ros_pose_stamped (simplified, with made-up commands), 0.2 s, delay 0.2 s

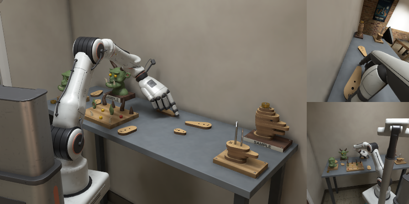R 679 -197 883, 29 -22 -93, -58 -82 1, 100, tips 21 -16 175, 21 149 176, 9 62 106, -14 57 94, -31 56 85. Base. Camera -864 -646 1513, 89 30 -35, 31 -95 -1
pose: {position: {x: 0.6791, y: -0.1969, z: 0.8833}, orientation: {x: 0.936, y: -0.297, z: 0.177, w: 0.063}}
gripper: {position: 0.0997}
thumb: {thumb_x: 0.0212, thumb_y: -0.0158, thumb_z: 0.1750}
index: {index_x: 0.0211, index_y: 0.1488, index_z: 0.1760}
middle: {middle_x: 0.0089, middle_y: 0.0615, middle_z: 0.1055}
ring: {ring_x: -0.0141, ring_y: 0.0570, ring_z: 0.0937}
little: {little_x: -0.0305, little_y: 0.0555, little_z: 0.0846}
base: {forward: 0.0000, left: 0.0000, turn_left: 0.000}

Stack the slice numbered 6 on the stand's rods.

pose: {position: {x: 0.6785, y: -0.1975, z: 0.8737}, orientation: {x: 0.936, y: -0.296, z: 0.178, w: 0.063}}
gripper: {position: 0.0999}
thumb: {thumb_x: 0.0213, thumb_y: -0.0159, thumb_z: 0.1749}
index: {index_x: 0.0212, index_y: 0.1486, index_z: 0.1756}
middle: {middle_x: 0.0089, middle_y: 0.0619, middle_z: 0.1052}
ring: {ring_x: -0.0141, ring_y: 0.0572, ring_z: 0.0932}
little: {little_x: -0.0302, little_y: 0.0555, little_z: 0.0844}
